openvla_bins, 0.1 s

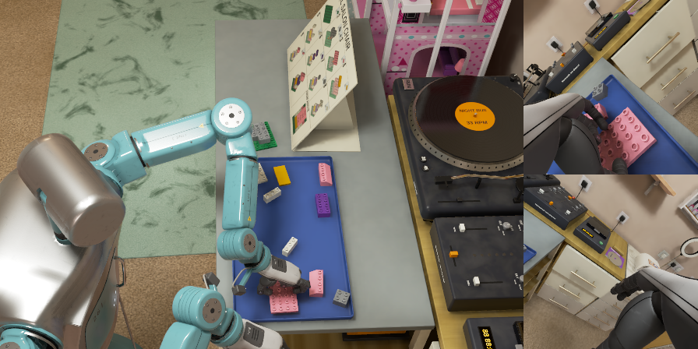R -2 347 1326, -2 63 78, 98 15 -10, 96, tips 15 -12 123, 21 106 124, 4 106 125. L 49 281 1675, -2 63 78, -100 3 -5, 30, tips 16 -16 108, 16 -78 108, 6 -44 71. Base. Camera 1500, 2 -63 -78

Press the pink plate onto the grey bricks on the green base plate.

128 128 128 128 128 128 255 128 128 128 128 128 128 128 128 128 127 119 125 128 127 127 39 128 128 128 128 128 128 128 128 128 128 128 128
